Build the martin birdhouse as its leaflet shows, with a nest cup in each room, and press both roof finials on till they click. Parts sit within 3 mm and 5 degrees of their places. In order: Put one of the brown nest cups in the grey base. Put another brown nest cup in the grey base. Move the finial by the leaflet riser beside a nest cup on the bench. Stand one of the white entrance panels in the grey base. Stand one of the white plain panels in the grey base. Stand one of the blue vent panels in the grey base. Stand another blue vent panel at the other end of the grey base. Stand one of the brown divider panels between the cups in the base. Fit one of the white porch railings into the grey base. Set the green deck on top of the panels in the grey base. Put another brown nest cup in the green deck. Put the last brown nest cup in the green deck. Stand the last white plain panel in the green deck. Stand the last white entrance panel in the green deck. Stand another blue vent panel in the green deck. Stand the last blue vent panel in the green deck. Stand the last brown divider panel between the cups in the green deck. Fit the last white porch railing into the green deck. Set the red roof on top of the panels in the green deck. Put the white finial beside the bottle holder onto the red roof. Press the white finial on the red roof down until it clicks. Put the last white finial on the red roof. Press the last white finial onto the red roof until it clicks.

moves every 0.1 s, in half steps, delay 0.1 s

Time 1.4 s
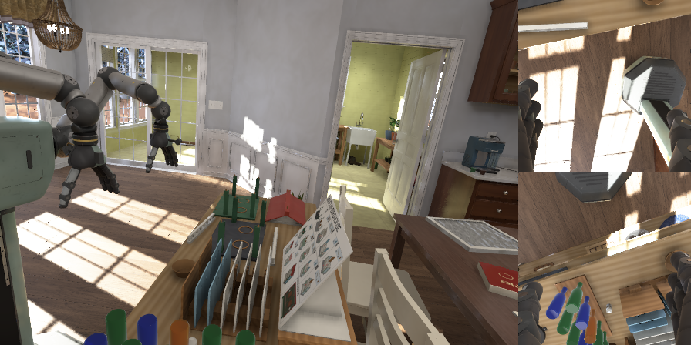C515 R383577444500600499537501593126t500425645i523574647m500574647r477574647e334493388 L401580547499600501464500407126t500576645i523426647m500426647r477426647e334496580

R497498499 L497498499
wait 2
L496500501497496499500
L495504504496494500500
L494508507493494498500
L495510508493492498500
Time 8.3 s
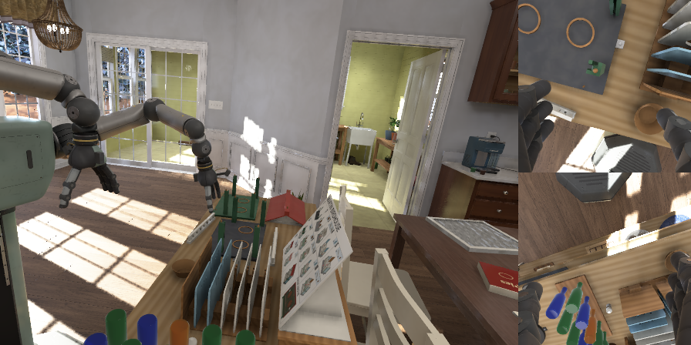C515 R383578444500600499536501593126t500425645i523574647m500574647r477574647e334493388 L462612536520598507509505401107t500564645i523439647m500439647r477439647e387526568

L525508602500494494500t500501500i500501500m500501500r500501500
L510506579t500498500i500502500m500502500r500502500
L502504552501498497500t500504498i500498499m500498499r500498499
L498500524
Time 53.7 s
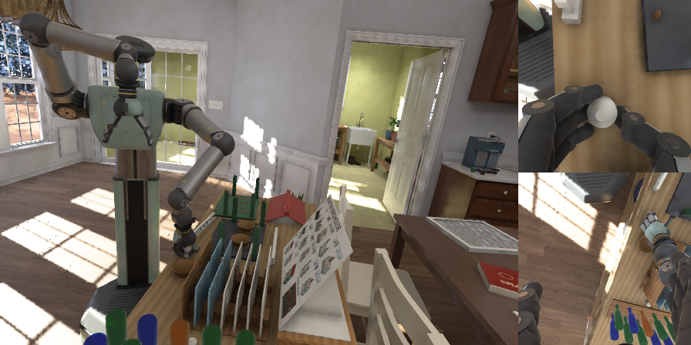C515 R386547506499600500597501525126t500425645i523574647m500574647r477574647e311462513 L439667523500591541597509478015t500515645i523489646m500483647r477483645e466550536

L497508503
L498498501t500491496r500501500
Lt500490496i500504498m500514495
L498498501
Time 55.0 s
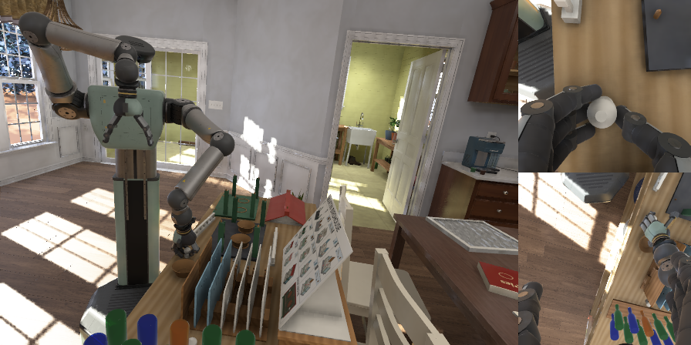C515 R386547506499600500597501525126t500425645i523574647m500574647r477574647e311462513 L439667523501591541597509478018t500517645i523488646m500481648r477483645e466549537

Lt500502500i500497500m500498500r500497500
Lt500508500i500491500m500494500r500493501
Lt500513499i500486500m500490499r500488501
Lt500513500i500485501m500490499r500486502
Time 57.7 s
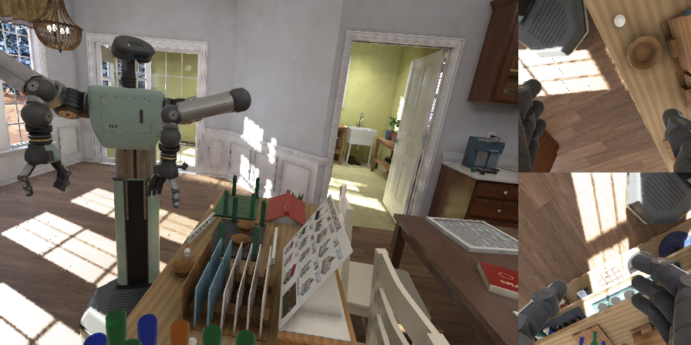C515 R328590469500600504544496590060t500454645i523532647m500532647r477532647e265490496 L417596505491599495577504436126t500573646i523427647m500427647r477427647e478502551

R410564448500456500500t500510500i500488500m500488500r500488500e455560493 L468440478490510502500t500502499
R412564447500460500500t500511500i500489500m500489500r500489500e461556497 L483464487494506502500
R412562445500462500500t500512500i500494500m500494500r500494500e465558498 L494484496
R412564447500466500500t500512500i500496500m500496500r500496500e470560498
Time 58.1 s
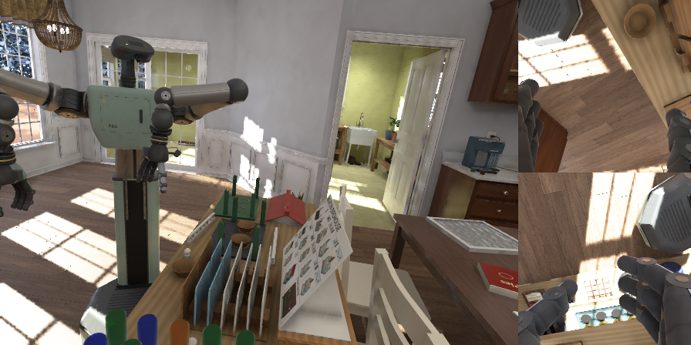C515 R308604457500600505515495599036t500465645i523519647m500519647r477519647e255504496 L411584500489599489572500431126t500575645i523426647m500426647r477426647e476497550

R419560449499470498500t500513500e478554498
R429550458498476501500e488548496
R448534470498484501500t500507498i500495499m500495499r500495499
R473520484498490501500t500502500i500499500m500499500r500499500
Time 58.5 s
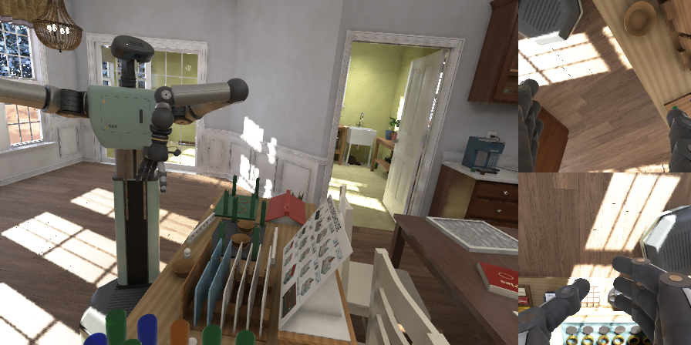C515 R292616447500600505494495600021t500478645i523516647m500516647r477517647e251513496 L411584500489599489572500431126t500576645i523426647m500426647r477426647e476497550

R490506495t500503500
Rt500505499i500498499m500498499r500498499
Rt500503500i500501500m500501500r500501500
hold
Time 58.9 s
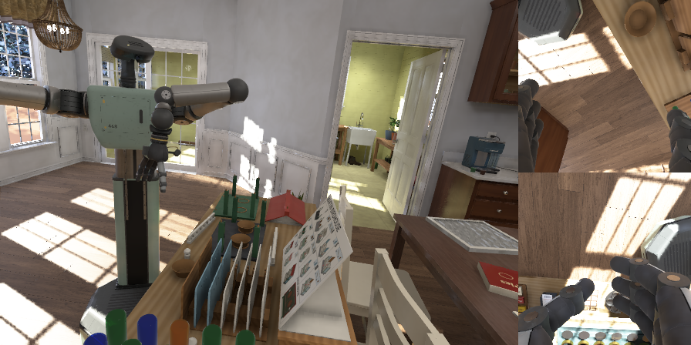C515 R289618445499600505491495600014t500482645i523514646m500514646r477514646e251514496 L411584500489599489572500431126t500576645i523426647m500426647r477426647e476497550

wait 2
R501496504 L503500503
hold
R501496504
hold
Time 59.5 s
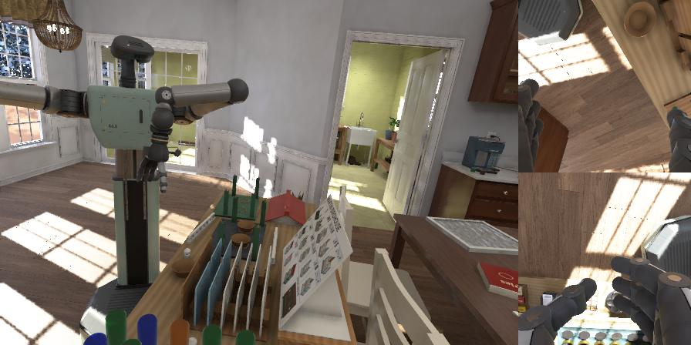C515 R289618445499600505491495600015t500483645i523515647m500515647r477515647e251514496 L411584500489599489572500431126t500576645i523426647m500426647r477426647e476497551

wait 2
B500500504
B501499510
B501498518
B502497525
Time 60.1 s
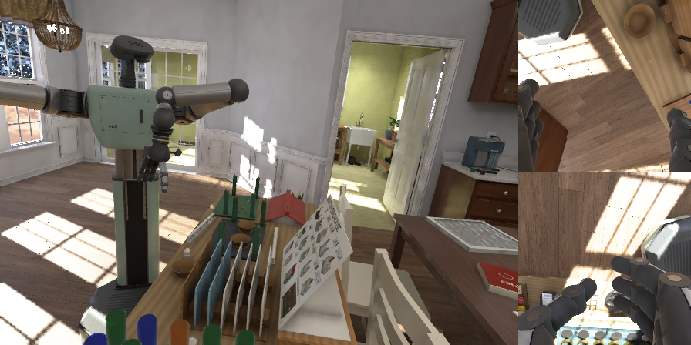C515 R292618444499600505489495599015t500483645i523515647m500515647r477515647e253514493 L413584501489599489574500432126t500576645i523426647m500426647r477426647e477497554

B502496532
B503496539
B503495546
B504494552
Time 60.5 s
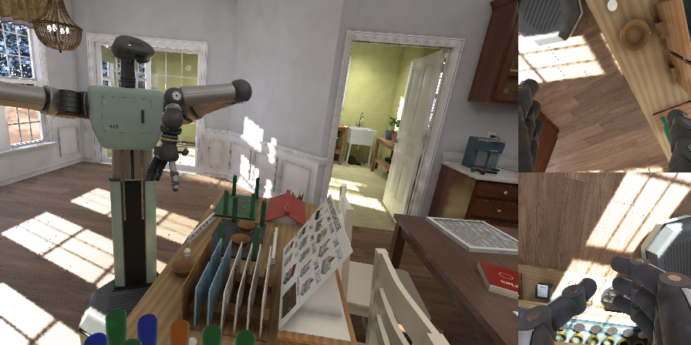C515 R308618437499600505479495598015t500483645i523515647m500515647r477515647e265514481 L422584507490599488580500440126t500576645i523426647m500426647r477426647e480497568

B504494557
B504494562
B505493567
B505492571
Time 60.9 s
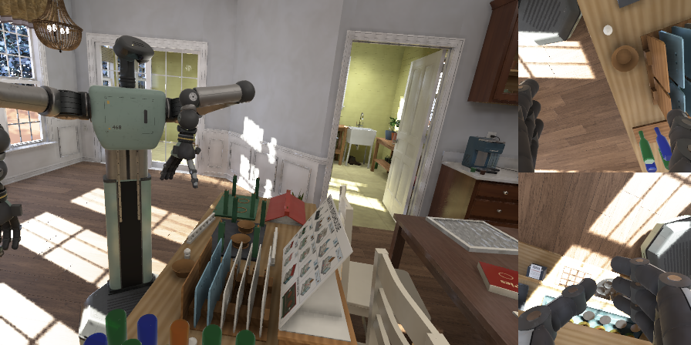C515 R336618430498600504462495592015t500483645i523515647m500515647r477515647e287514465 L435584519493599486590500456126t500576645i523426647m500426647r477426647e482497590

B506492575
B506492577
B506491581
B506491581
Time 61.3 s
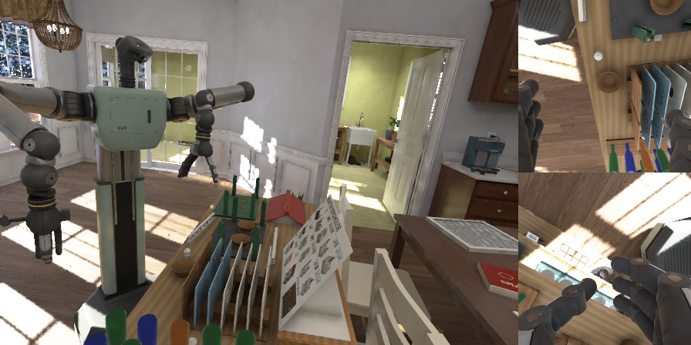C515 R372618428497600504442495581015t500483645i523515647m500515647r477515647e317514451 L449584538496599485597500477126t500576645i523426647m500426647r477426647e478497618

B506491584
B506491583
B506491583
B506491582
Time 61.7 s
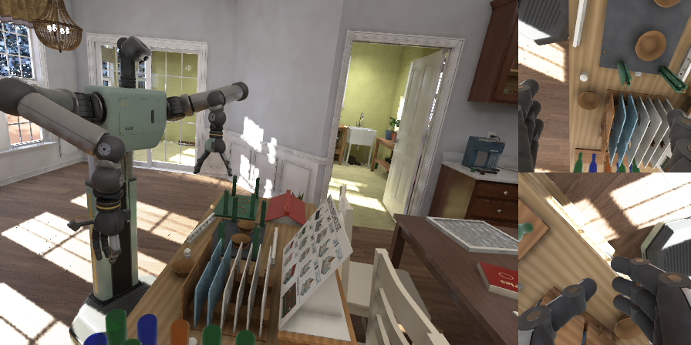C515 R412618436496600503423495564015t500483645i523515647m500515647r477515647e353514444 L459584561500599484600500503126t500576645i523426647m500426647r477426647e467497646

B506492581
B506492579
B506492577
B505492573
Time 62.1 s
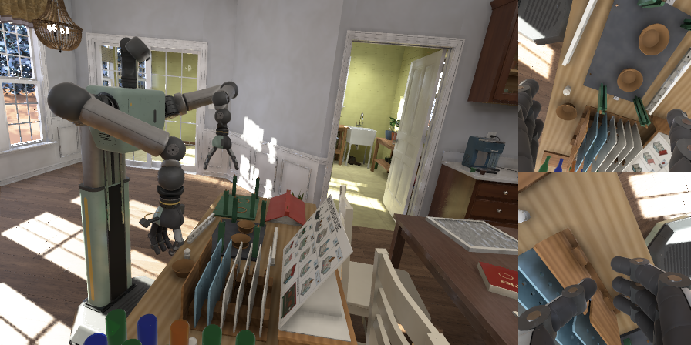C515 R447618453496600502410495544015t500483645i523515647m500515647r477515647e388514446 L463584586504599485596500527126t500576645i523426647m500426647r477426647e450497670

B505492569
B504493564
B504494558
B504494553
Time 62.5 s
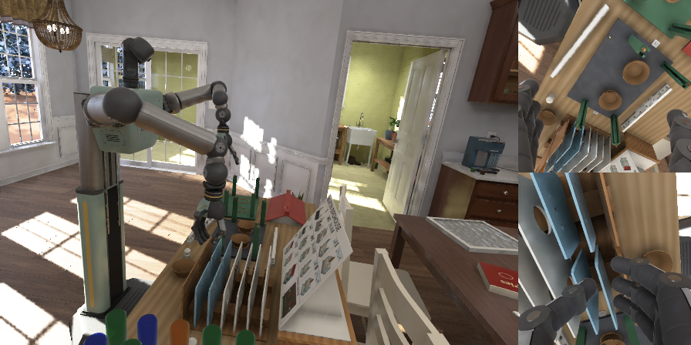C515 R473618473495600501403495524015t500483645i523515647m500515647r477515647e415514454 L461584606507599486589500546126t500576645i523426647m500426647r477426647e432497686

B504495547
B503496541
B502496534
B502497528
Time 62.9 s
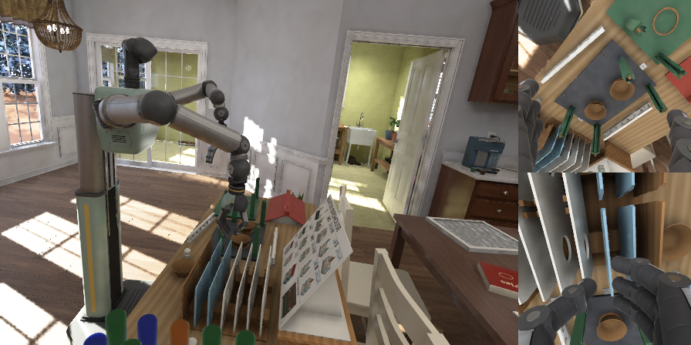C515 R488618490495600500401495511015t500483645i523515647m500515647r477515647e432514462 L458584620509599487582500557126t500576645i523426647m500426647r477426647e419497694

B501498520
B501498513
hold
hold
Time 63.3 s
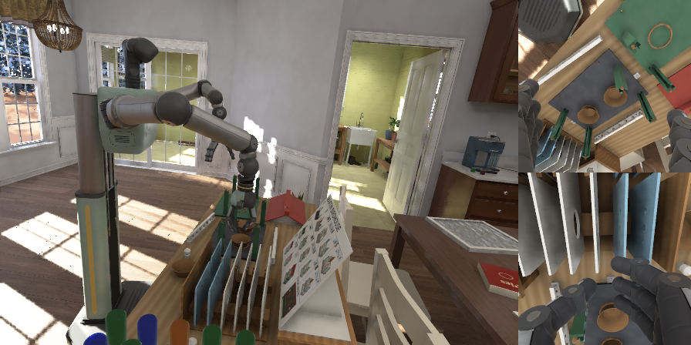C515 R493618497495600500400495505015t500483645i523515647m500515647r477515647e437514465 L455584625510599487579500562126t500576645i523426647m500426647r477426647e414497696

hold
hold
hold
R508494480
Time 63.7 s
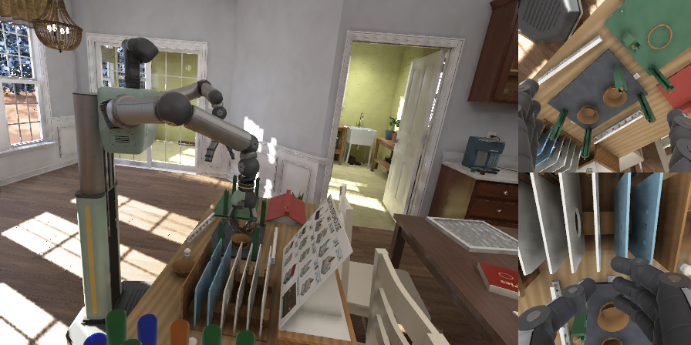C515 R493618496495600500400495505015t500483645i523515647m500515647r477515647e437514465 L456584625510599487579500562126t500576645i523426647m500426647r477426647e415497696

R518492457500502500500
R529494434501504502500
R537500420501506502500
R533514428501504502500e516530513
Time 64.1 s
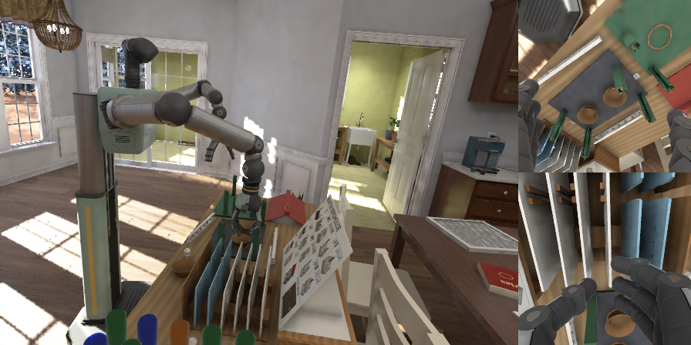C515 R499617483494600501401494508015t500483645i523515647m500515647r477515647e438515465 L456584625510599487579500562126t500576645i523426647m500426647r477426647e415497696

R524528444501502502500
R512534470498502501500
R503528490
R498516501
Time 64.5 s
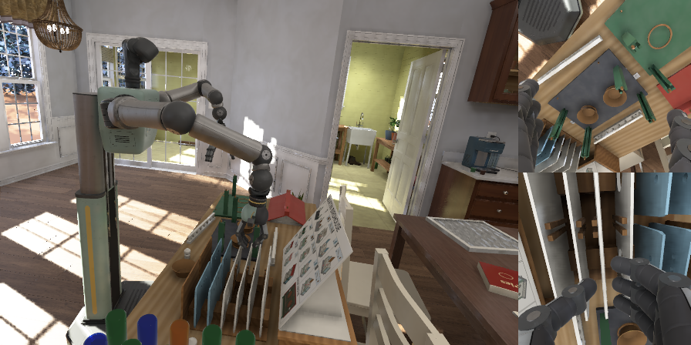C515 R503624475493600501401493509015t500483645i523515647m500515647r477515647e440521468 L456584625509599487579500562126t500576645i523426647m500426647r477426647e415497696

R496504501
hold
hold
R493524498502500499500e501526504
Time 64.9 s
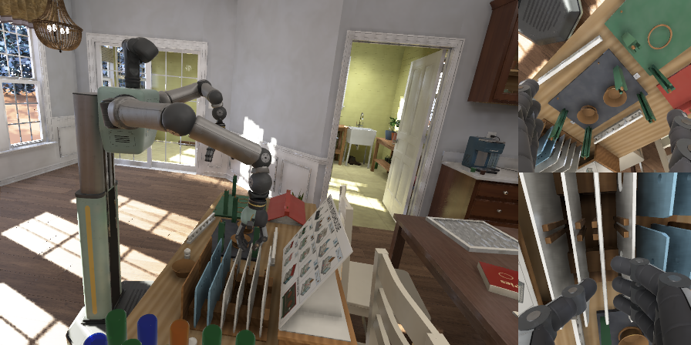C515 R503625475493600501401493510015t500483645i523515647m500515647r477515647e440521468 L456584625510599487579500562126t500576645i523426647m500426647r477426647e415497696

R490550497e503540503
R490558497e509540507
R496546500
R496524501
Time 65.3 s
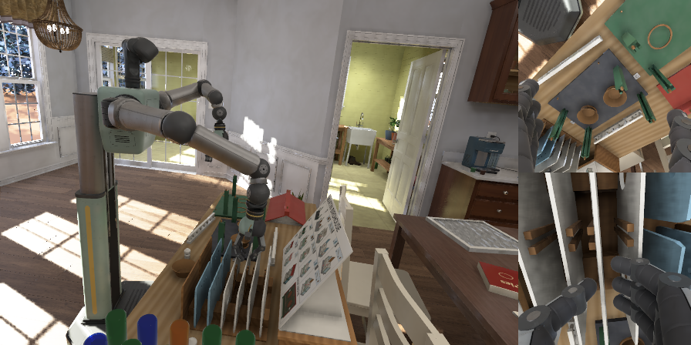C515 R502636474493600501401493509015t500483645i523515647m500515647r477515647e441529468 L456584625510599487579500562126t500576645i523426647m500426647r477426647e415497696

hold
R499496503500502500500
R498496501
hold
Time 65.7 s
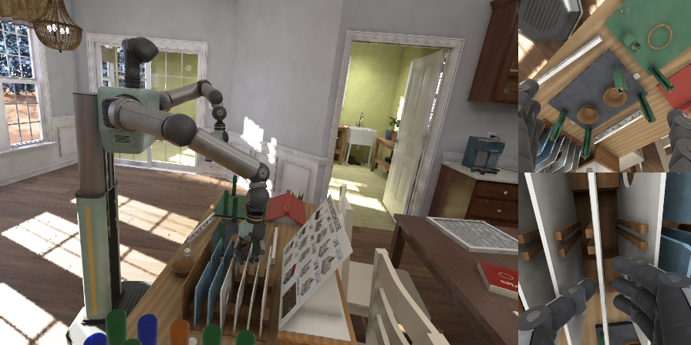C515 R502637475493600502401493510015t500483645i523515647m500515647r477515647e441529469 L456584625510599487579500562126t500576645i523426647m500426647r477426647e415497696

Rt500501500i500498500m500498500r500498500
Rt500505500i500495500m500495500r500495500
hold
Rt500505500i500495500m500495500r500495500
Rt500505500i500495500m500495500r500495500
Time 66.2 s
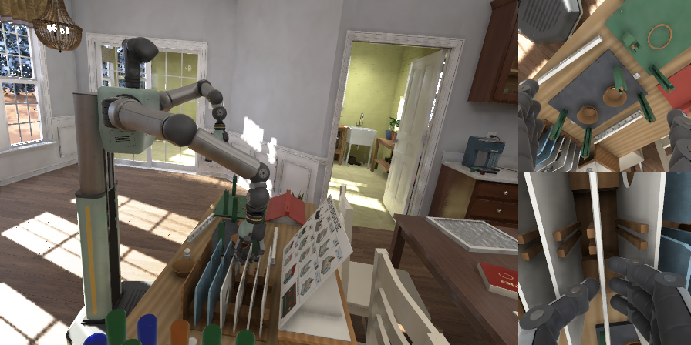C515 R502637475493600502401493510006t500487645i523511647m500511647r477511647e441529469 L456584625510599487579500562126t500576645i523426647m500426647r477426647e415497696

Rt500505500i500495500m500495500r500495500
Rt500499500i500495500m500495500r500495500
Rt500505498i500497499m500497499r500497499
Rt500516492i500493496m500493496r500493496
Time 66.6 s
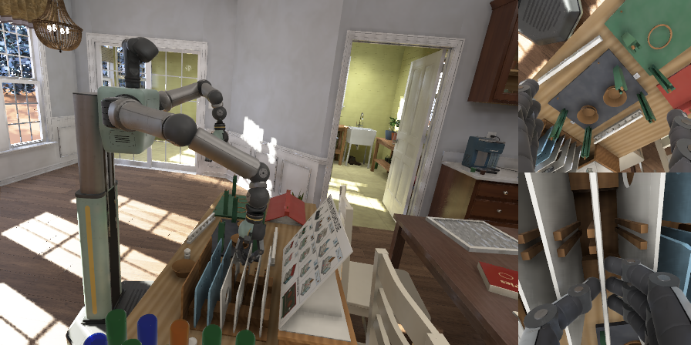C515 R502637475493600502401493510003t500487646i523508647m500508647r477507647e441529469 L456584625510599487579500562126t500576645i523426647m500426647r477426647e415497696

Rt500526486i500489494m500489494r500489494
Rt500527484i500487493m500488493r500488493
Rm500487494r500487494
Rt500525486m500486494
